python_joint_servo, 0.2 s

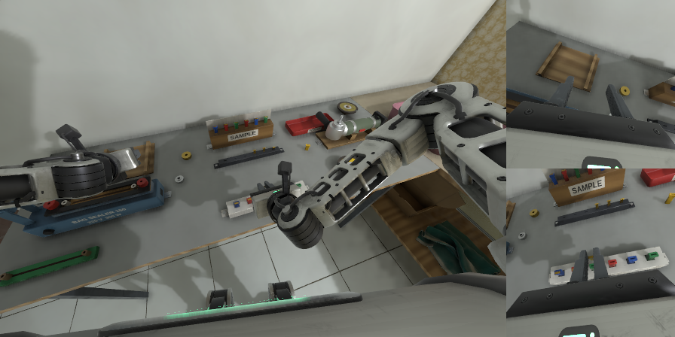R joints 81 25 -129 133 3 -88 -62, 371 -66 96, 78 16 -61, 21 -98 1, 11. L joints 96 68 -127 127 12 -69 -72, 474 329 154, 77 27 -57, 33 -94 0, 60. Torso joints 429. Base. Head -6 52. Camera 115 -8 515, 61 -6 -79, -10 -99 0
right.servo_j([1.417, 0.439, -2.247, 2.324, 0.058, -1.544, -1.081])
right.gripper.move(0.011)
left.servo_j([1.678, 1.181, -2.210, 2.216, 0.208, -1.211, -1.264])
left.gripper.move(0.060)
torso.move(0.429)
base.move(0.000, 0.000, 0.000)
head.move(-0.104, 0.908)

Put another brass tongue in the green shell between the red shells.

right.servo_j([1.414, 0.441, -2.248, 2.319, 0.060, -1.534, -1.080])
right.gripper.move(0.000)
